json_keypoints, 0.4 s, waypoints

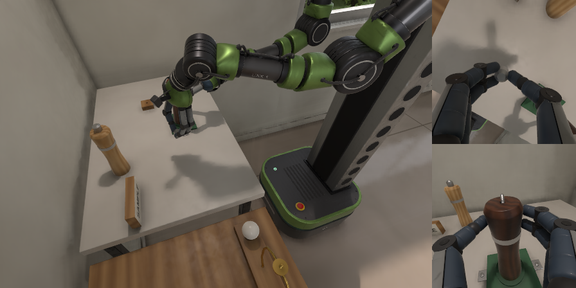R 656 -158 165, 99 -14 -9, -14 -99 0, 46, tips 0 -31 145, 12 33 146, -12 31 146. L 700 33 140, 21 12 -97, 49 -87 0, 10, tips 0 13 144, 12 -14 147, -12 -14 146. Base. Camera 724 511 564, -20 -66 -73, -95 32 -3
{"right": {"points": [538.0, -141.1, 175.9, 661.0, -125.1, 165.3, 651.7, -190.6, 165.3], "thumb": [0.0, -31.3, 144.9], "index": [11.5, 32.7, 146.2], "middle": [-11.5, 31.2, 146.2]}, "left": {"points": [674.0, 18.9, 256.2, 707.2, 20.2, 139.9, 692.3, 46.6, 140.0], "thumb": [0.0, 13.0, 144.5], "index": [11.5, -14.5, 146.6], "middle": [-11.5, -14.1, 146.3]}, "base": [0.0, 0.0, 0.000]}

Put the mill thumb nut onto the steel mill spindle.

{"right": {"points": [538.0, -141.5, 175.8, 660.0, -132.6, 165.2, 652.7, -183.9, 165.2], "thumb": [0.0, -19.0, 142.2], "index": [11.5, 21.1, 144.3], "middle": [-11.5, 21.5, 144.3]}, "left": {"points": [651.4, -117.3, 342.5, 680.3, -107.4, 226.0, 668.2, -91.5, 226.1], "thumb": [0.0, 5.9, 141.6], "index": [11.5, -7.6, 144.4], "middle": [-11.5, -7.0, 143.7]}}
